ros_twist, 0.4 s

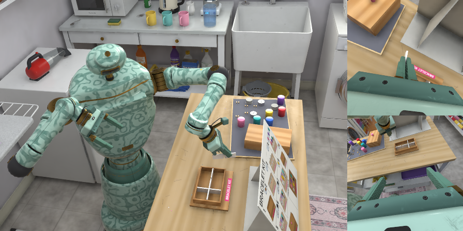R 398 -98 1101, 46 64 -62, 80 -60 -3, 110. L 588 306 975, 23 54 -81, 93 -38 1, 3. Base. Camera 1511 -267 2013, -74 28 -61, 42 91 -8

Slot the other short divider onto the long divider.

right_twist: {linear: {x: 0.000, y: 0.000, z: 0.000}, angular: {x: 0.00, y: 0.00, z: 0.00}}
right_gripper: {position: 0.110}
left_twist: {linear: {x: 0.060, y: -0.165, z: -0.071}, angular: {x: 0.01, y: 0.01, z: -0.55}}
left_gripper: {position: 0.000}
cmd_vel: {linear: {x: 0.000, y: 0.000}, angular: {z: 0.000}}
